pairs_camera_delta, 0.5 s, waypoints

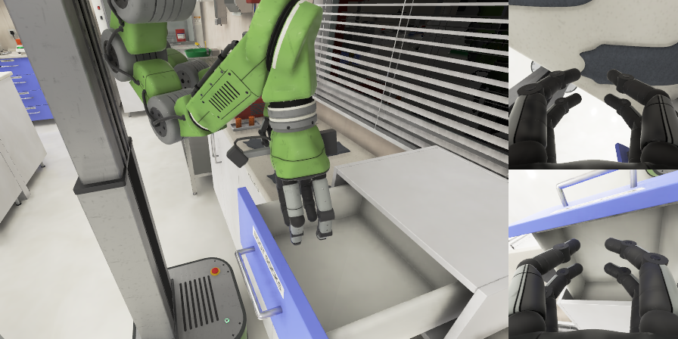R 74 80 397, 16 91 37, -9 -36 93, 29, tips 18 -23 146, 18 22 146, -18 22 146, -18 -23 147. L 75 -69 799, 2 85 53, 80 31 -52, 32, tips 18 24 147, 18 -24 146, -18 -24 146, -18 24 146. Base. Camera 1367, -2 -85 -52

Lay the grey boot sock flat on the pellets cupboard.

R: position x=+122 y=-43 z=+66 rotation rx=+9.2 ry=+17.8 rz=+10.1 grip=+1 thumb thumb_x=+0 thumb_y=+0 thumb_z=+0 index index_x=+0 index_y=+0 index_z=+0 middle middle_x=+0 middle_y=+0 middle_z=+0 ring ring_x=+0 ring_y=+1 ring_z=-1 | L: position x=+0 y=+0 z=+1 grip=+1 thumb thumb_x=+0 thumb_y=+0 thumb_z=+0 index index_x=+0 index_y=+0 index_z=+0 middle middle_x=+0 middle_y=+0 middle_z=+0 ring ring_x=+0 ring_y=+0 ring_z=+0 | base forward=+0 left=+0 turn_left=+0.0
